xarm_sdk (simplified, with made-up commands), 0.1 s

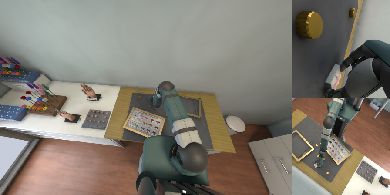R 659 168 23, 64 -35 -69, 48 88 0, 28, tips 15 17 124, 15 76 126, 6 43 74. Base. Camera 11 181 967, 56 6 -83, 11 -99 0
arm.set_servo_cartesian([659.1, 167.8, 23.1, -179.7, 46.5, 151.8])
arm.set_gripper_position(244)
arm.move_thumb(15.3, 17.3, 124.4)
arm.move_index(15.2, 76.1, 125.8)
arm.move_middle(5.9, 43.5, 73.5)
base.move(0.0, 0.0, 0.0)

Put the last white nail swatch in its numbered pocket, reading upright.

arm.set_servo_cartesian([659.0, 167.9, 22.8, -179.9, 45.8, 151.2])
arm.set_gripper_position(202)
arm.move_thumb(15.3, 21.3, 124.4)
arm.move_index(15.2, 72.8, 125.8)
arm.move_middle(5.6, 43.6, 74.0)
base.move(-0.1, 0.0, 0.0)
